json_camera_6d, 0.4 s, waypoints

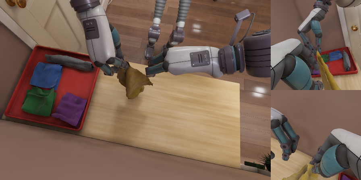R -42 -78 450, 32 29 90, -6 96 -29, 0, tips 19 51 154, 30 62 155, 4 60 154. L 78 -67 463, -36 9 93, 93 -7 37, 31, tips 21 -32 153, 29 -83 155, 6 -84 155. Base. Camera 765, 3 -29 -96
{"right": {"position": [-0.042, -0.078, 0.450], "rotation": [0.947, -0.034, -0.319, -0.062, 0.956, -0.288], "gripper": 0.000, "thumb": [0.019, 0.051, 0.154], "index": [0.030, 0.062, 0.155], "middle": [0.004, 0.060, 0.154]}, "left": {"position": [0.078, -0.067, 0.463], "rotation": [-0.100, -0.993, 0.062, 0.926, -0.070, 0.371], "gripper": 0.031, "thumb": [0.021, -0.032, 0.153], "index": [0.029, -0.083, 0.155], "middle": [0.006, -0.084, 0.155]}, "base": [0.000, 0.000, 0.000]}

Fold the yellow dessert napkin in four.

{"right": {"position": [-0.042, -0.078, 0.450], "rotation": [0.947, -0.034, -0.319, -0.063, 0.956, -0.287], "gripper": 0.000, "thumb": [0.026, 0.088, 0.136], "index": [0.028, 0.037, 0.143], "middle": [0.007, 0.049, 0.148]}, "left": {"position": [0.105, -0.067, 0.457], "rotation": [-0.168, -0.986, -0.010, 0.908, -0.159, 0.388], "gripper": 0.031, "thumb": [0.022, -0.032, 0.153], "index": [0.030, -0.083, 0.155], "middle": [0.006, -0.084, 0.155]}, "base": [0.000, 0.000, 0.000]}
